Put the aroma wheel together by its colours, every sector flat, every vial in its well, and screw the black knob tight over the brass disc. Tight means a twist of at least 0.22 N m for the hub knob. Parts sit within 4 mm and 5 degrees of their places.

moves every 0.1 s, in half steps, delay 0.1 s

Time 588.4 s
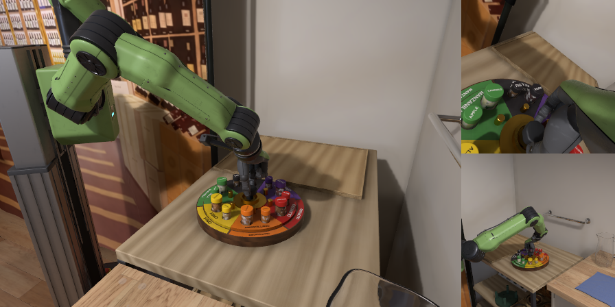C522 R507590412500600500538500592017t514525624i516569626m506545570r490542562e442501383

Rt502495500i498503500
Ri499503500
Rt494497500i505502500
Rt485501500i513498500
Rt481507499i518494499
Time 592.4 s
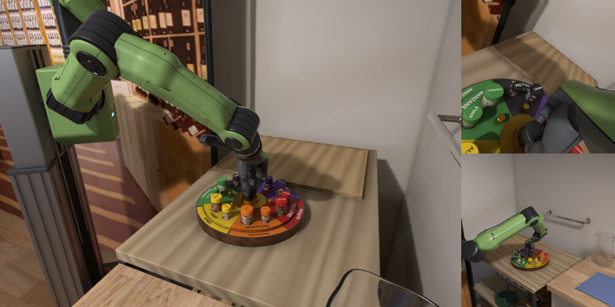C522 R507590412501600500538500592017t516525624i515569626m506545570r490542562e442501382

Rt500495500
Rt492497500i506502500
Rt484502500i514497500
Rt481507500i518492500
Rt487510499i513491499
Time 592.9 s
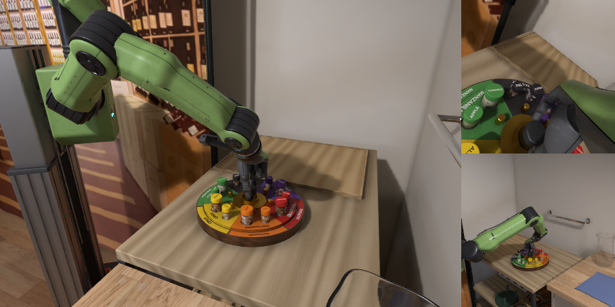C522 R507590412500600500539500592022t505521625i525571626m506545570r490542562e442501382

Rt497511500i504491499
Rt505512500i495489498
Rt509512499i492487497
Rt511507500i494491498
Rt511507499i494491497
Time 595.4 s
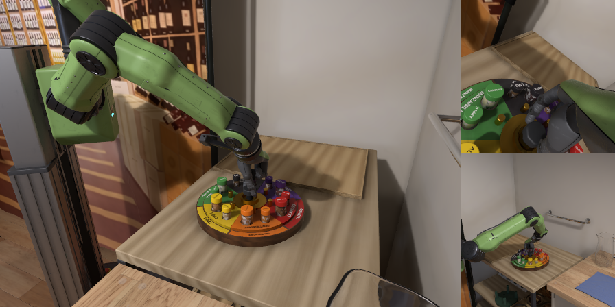C522 R507590412500600500539500592006t499532624i531561625m506545570r490542562e442501383

Rt512507499i492492497
Rt513507498i491492496
Rt514508497i491491496
Rt514510497i492490496
Rt513512497i494488497
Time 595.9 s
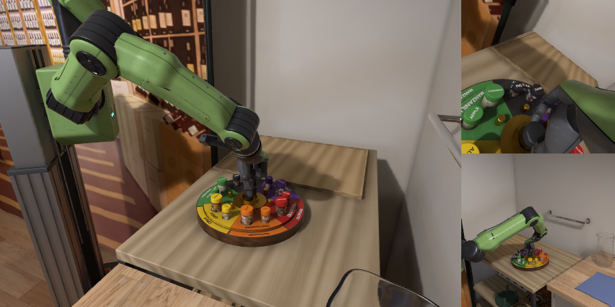C522 R507590412500600500538500592015t507526624i522567626m506545570r490542562e442501382

Rt511513497i496487497
Rt505499500i496500500
Rt503497500i498502500
Rt502495500i499504500
Rt498496499i501503499
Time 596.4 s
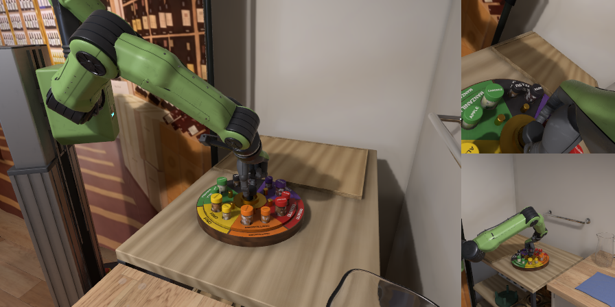C522 R507590412500600500538500592020t517523625i514571626m506545570r490542562e442501382

Rt490498499i508501499
Rt483504500i516496500
Rt482508500i518492500
Rt489510500i511491500
Rt498511500i501490499
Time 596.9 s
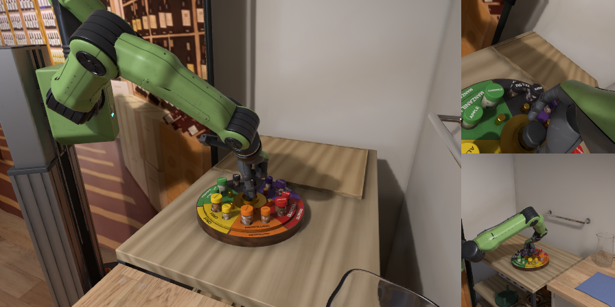C522 R507590412500600500539500592016t498525624i533567626m506545570r490542562e442501382

Rt507512500i494488498
Rt510512499i493488497
Rt511507500i494491498
Ri494492497
R500500500t511505499i492492497
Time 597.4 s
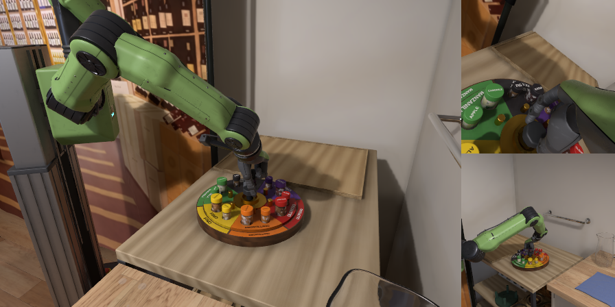C522 R507590412500600500538500592005t500533624i531561626m506545570r490542562e442501383

Rt512506498i492492496
Rt513507497i491492496
Rt514508497i492491496
Rt513510497i492489497
Rt512511497i494488497
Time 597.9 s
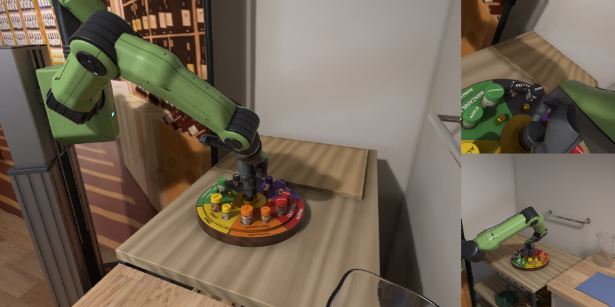C522 R507590412500600500538500592015t508526624i521568625m506545570r490542562e442502382

Rt511513497
Rt506498500i498501500
Rt505495500i499504500
Rt503495500
Rt495497500i505502500
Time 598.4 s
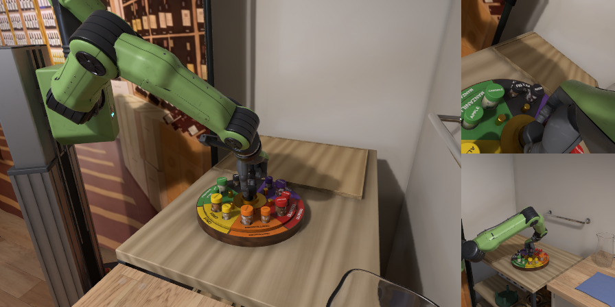C522 R507590412500600500538499592021t517522624i515572626m506545570r490542562e442501382

Rt486501500i513498500
Rt481507500i517493500
Rt484509500i514492500
Rt494510500i505491499
Rt504512499i497489498
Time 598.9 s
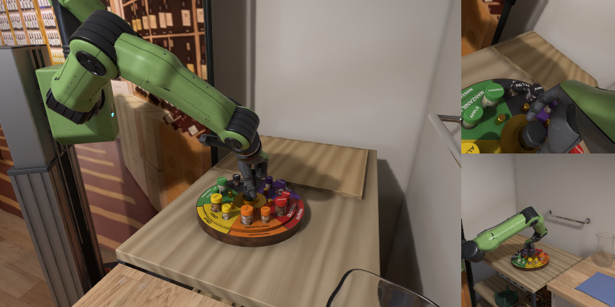C522 R507590412500600500539500592014t496527625i534566626m506545570r490542562e442501382

Rt510513499i493487497
Rt511508500i493490498
hold
Rt512506499i493492497
Rt513506498i492492496
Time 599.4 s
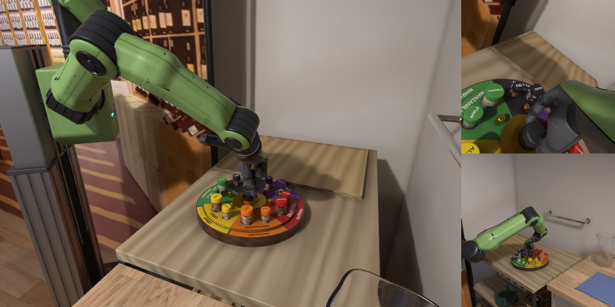C522 R507590412500600500538500592006t499532624i531561626m506545570r490542562e442501383

Rt515507498i491492496
Rt516508498i491492496
Rt516509498i491491497
R504500499498502500500t516510498i492490497
Rt516511498
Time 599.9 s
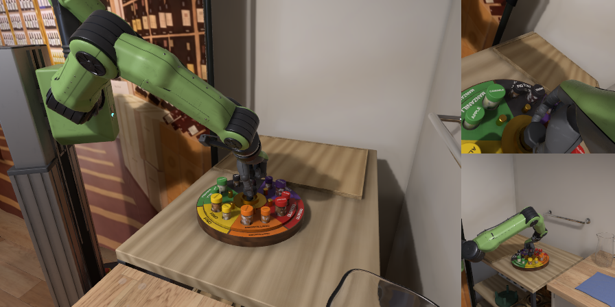C522 R507590412500600500538500593014t504527624i520567626m506545570r490542562e442502382

Rt512498501i495501500
Rt511496500i497504500
Rt509495500i498505500
Rt499496499i502503499
Rt489499500i510500500
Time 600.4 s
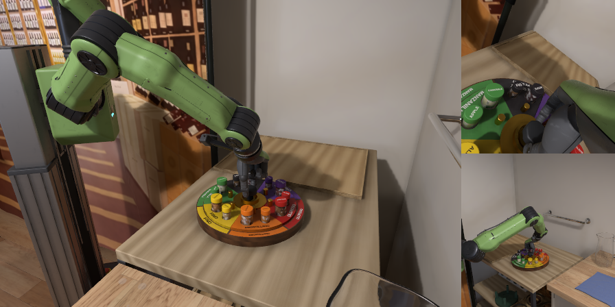C522 R507590412500600500539500592023t517521624i515572626m506545570r490542562e442501383

Rt482505500i516495500
Rt482509500i517491500
Rt490510500i509491499
Rt501511500i500490499
Rt508513500i493488498
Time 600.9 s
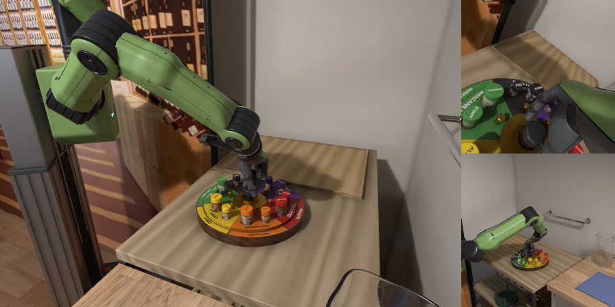C522 R507591412500600500539500592010t496529624i534564625m506545570r490542562e442501383

Rt510512499i492488497
Rt511507500i494491497
Rt512506499i494492497
R500500500t513506499i493492497
Rt514506498i491492496
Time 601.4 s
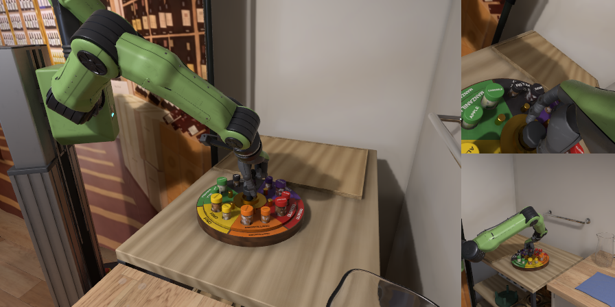C522 R507591412500600500538500592007t499531624i530562625m506545570r490542562e442501383

Rt516507498i491492496
Rt517508498i491492497
Rt518509498i492491497
Rt518510498i493490497
hold
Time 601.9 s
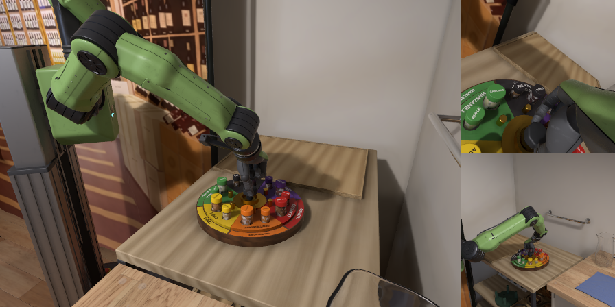C522 R507591412500600500538500593014t503527623i520566625m506545570r490542562e442501383

Rt513507499i497493498
Rt513499500i497500499
Rt511495501i497506500
hold
Rt501496500
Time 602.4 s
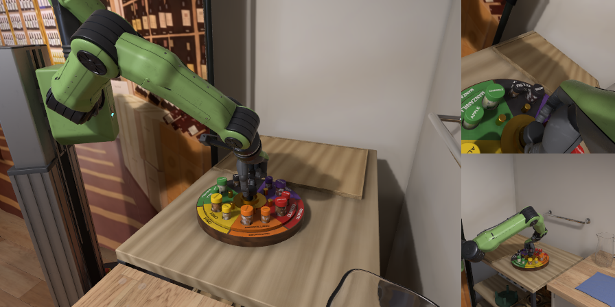C522 R507590412500600500538500592021t516522624i515572625m506545570r490542562e442501383

Rt499498500
Rt498499500
Rt501500500
Rt499501500m500500502r500499501
Rm500499504r500498504
Rm500499504
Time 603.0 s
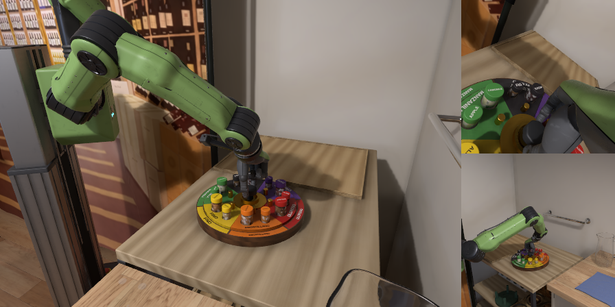C522 R507591412500600500539500592024t516520624i515573626m506544571r490541563e442501383

Rt499498501i500502500m500500502
Rm500500501
Rt500498500
R498502500
hold
hold
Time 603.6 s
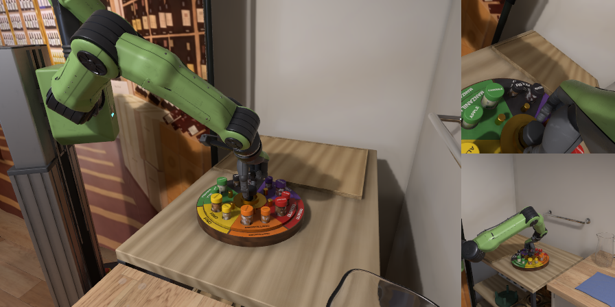C522 R507591412500600500539500592027t515518624i515575626m506544574r490540566e442501383

R500500500
R500502500
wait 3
R498502500
hold
hold
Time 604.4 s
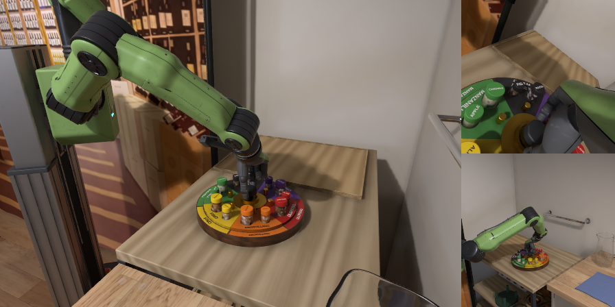C522 R507591412500600500539500592027t515518624i515575626m506544574r490540566e442502383

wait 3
R500500500
hold
hold
R500498502
R500496502
R500494502
hold
R500496500
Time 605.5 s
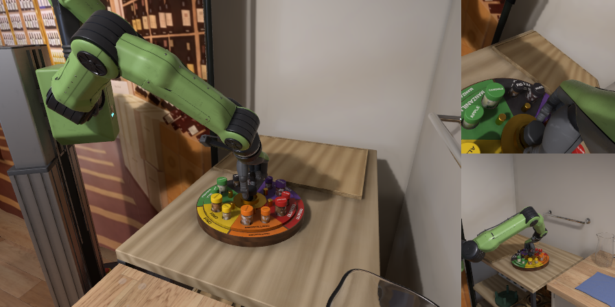C522 R507591412500600500539500592027t515518624i515575626m506544574r490540566e442502383

hold
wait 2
Rt500505500i500494500
R500500500500500500500
Rt500505500i500494500
Rt500504500
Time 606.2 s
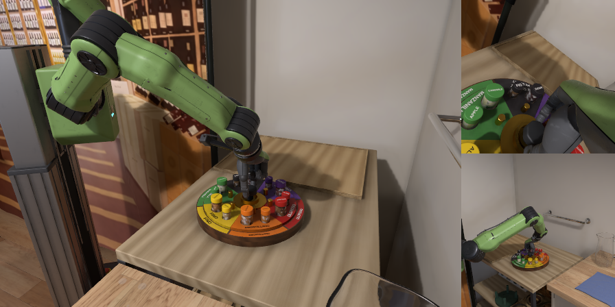C522 R507591412500600500539500592022t515521624i515571626m506543574r490540566e442501383

Rt500504500i500499500
Rt500499500i500497499
Rt500504499i501492498m500500499r500500499
Rt501509498i502487497m500500497r500500497
Rt501512497i502485496
Ri502486497m500500497r500500497
Rm500500497r500500497
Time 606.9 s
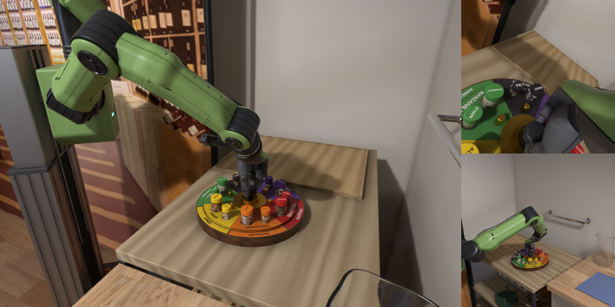C522 R507591412500600500539500592017t515524624i515569625m506544572r490540563e442501383

Rm500500497
Rm500500497r500500497
Rm500500497
Rm500500497r500501497
hold
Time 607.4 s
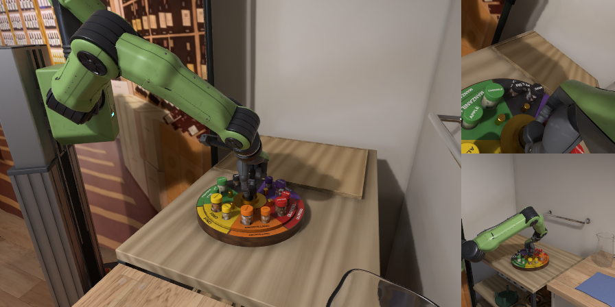C522 R507591412500600500539500592017t515525624i515569625m507544567r490540559e442501383

Rm500501497r500501498
hold
hold
Rr500502499
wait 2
Rt501515496i502482495
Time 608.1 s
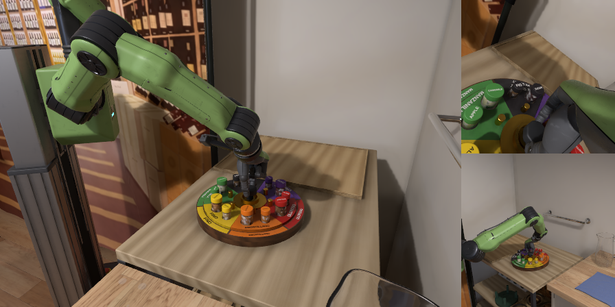C522 R507591412500600500539500592016t515525624i515568625m507545563r490543556e442501383

Rt502526492i504472490m500500501r500500501
Rt503534487i506465485
R500498500i506464485
Rt504534486i507464484m500500499
Rr500500499
hold
R500500500500502500500
R502500500503510504500
R502500500503518510500
R504500497506524511500
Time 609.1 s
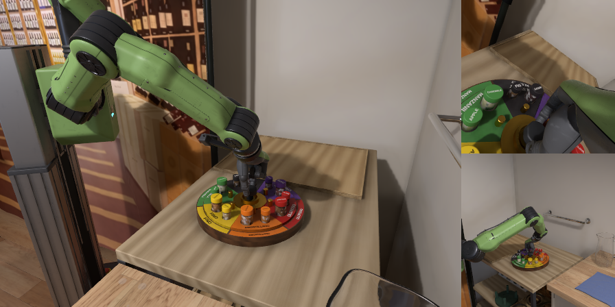C522 R507591412498600501542500591016t514526624i515568625m507545563r490543556e442502382

R504500497506526511500
R504500497508526511500
R504500497508524511500
R503500496507524509500
R505500495507522509500t511534486
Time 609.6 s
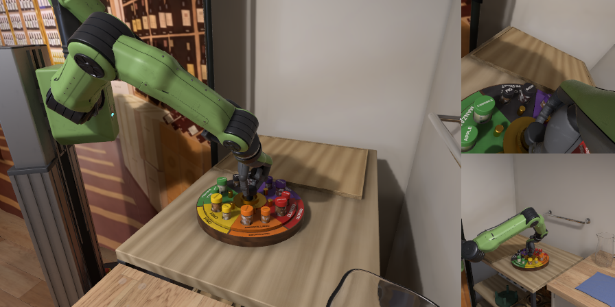C522 R507590412489599508560500580015t509526623i515568625m507545563r490543556e441502382

R505500495505516505500
hold
Rt514534487
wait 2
R500500500500500500500t515534486
hold
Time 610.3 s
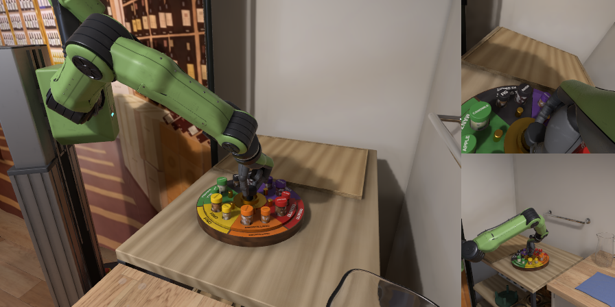C522 R507590412486598512566500575015t508526623i515568625m507545563r490543556e441503381

hold
Rt516535486i506465485
R500500500500500500500
Rt517535486
hold
hold
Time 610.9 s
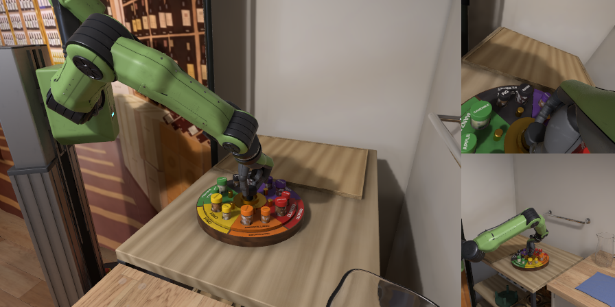C522 R507590412486598512565500576015t509526623i516568625m507545563r490543556e441503381

Rt513525492i503474491
Rt504508499i501492499
Rt500499500i500501500
R500500500t501498500i501502500
Rt501497500i500503500
Rt501495500i500503500m500500501r500500501
Rt503491500i499508499m500499505r500498505
Rt504493501i499505500m500500506r500497506
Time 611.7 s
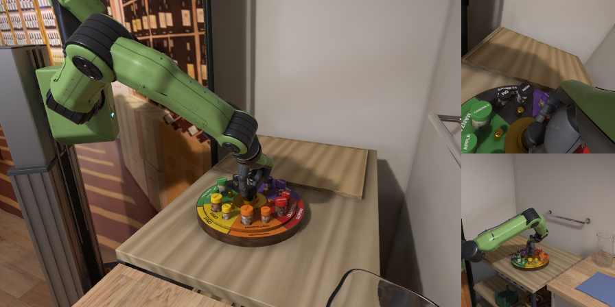C522 R507590412486598512565500576021t509522623i516572626m507545563r490543556e441503381

Rt504497501m500500506r500498507
Rt503500501m500500506r500499505
Rm500499505r500500504
hold
Rt501500500
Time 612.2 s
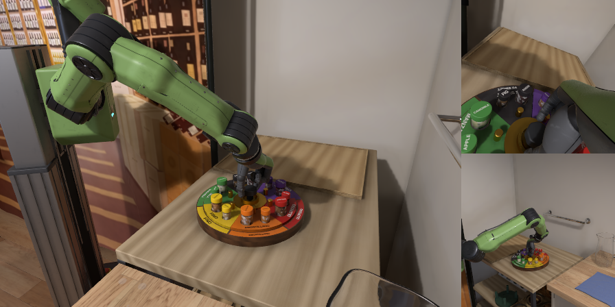C522 R507590412486598512565500576029t514516625i515577626m507544573r490540565e441503381

hold
hold
R502476500504500501500t500496500i500504500
R500450500509496505500
R485438510509484505500
R467440523509472507500
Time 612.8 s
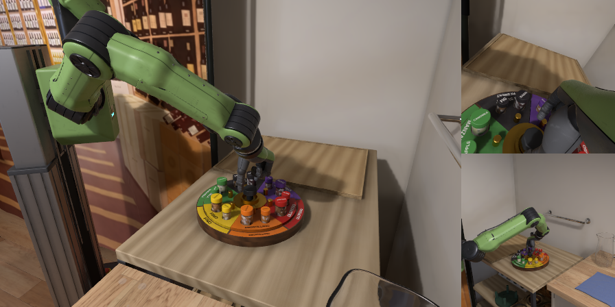C522 R507584412484597515564499577034t515513625i515581626m507543574r490540566e440502381

R455448528509466505500
R451456529509464505500
R447462527509462505500
R447464527507462505500
R447466529506462503500
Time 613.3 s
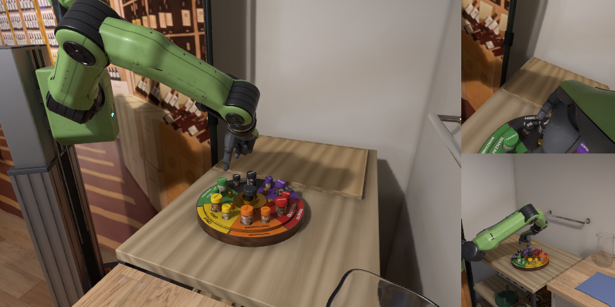C522 R495572419475595516537495593035t515513625i515581626m507543574r490540566e437497382

R447468527506464503500
R445468526506464503500
R443470524506462503500
R445472524506464503500
R447472523506466503500
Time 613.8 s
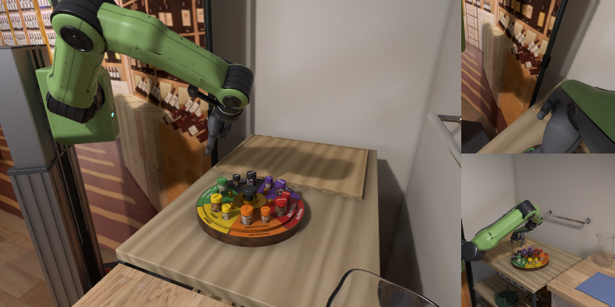C522 R481564426468594511505490599035t515513625i515581626m507543574r490540566e435491384

R452474519504470503500
R459480513504474503500
R469486510502480502500
R479490507502486502500
R486494504500492502500
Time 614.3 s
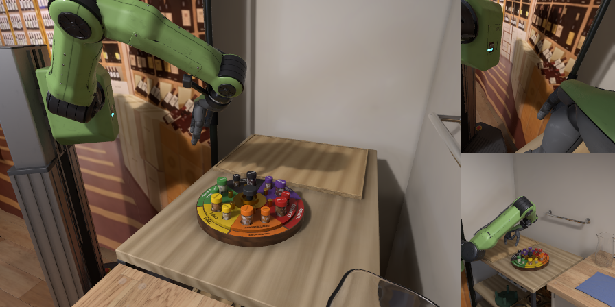C522 R470558430464593507482486598035t515513625i515581626m507543574r490540566e434486388

hold
hold
hold
hold
hold
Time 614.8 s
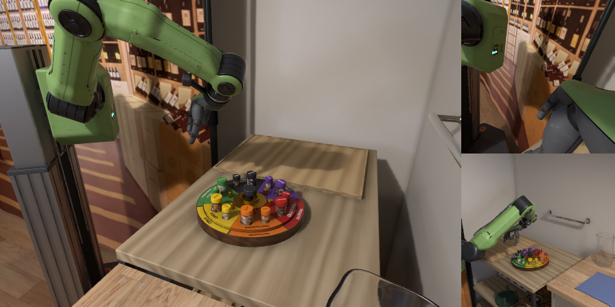C522 R469558430464593506480486597035t515513625i515581626m507543574r490540566e434485388

hold
hold
hold
hold
hold
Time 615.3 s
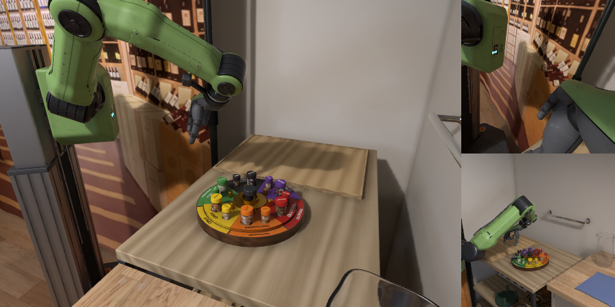C522 R469558430464593506480486597035t515513625i515581626m507543574r490540566e434486388

done
